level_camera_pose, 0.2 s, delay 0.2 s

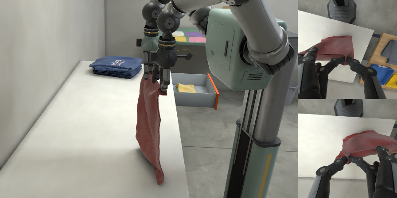R 22 413 1214, 1 100 0, 12 0 -99, 1, tips 0 -8 143, 23 78 145, 0 11 145, -23 78 145. L 72 412 1021, 0 100 0, 14 0 -99, 1, tips 0 6 144, 23 -79 145, 0 -13 145, -23 -77 145. Base. Camera 1625, 2 41 91, 100 -5 0
R506603553501600500512500401001t500500500i500500500m500500500r500500500 L518603505500600500514500401001t500500500i500500500m500500500r500500500 B500500500

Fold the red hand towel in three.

R497612551500600500512500401000t500522487m500465478 L509612503499600500514500401000t500477486i500499500m500538477r500499500
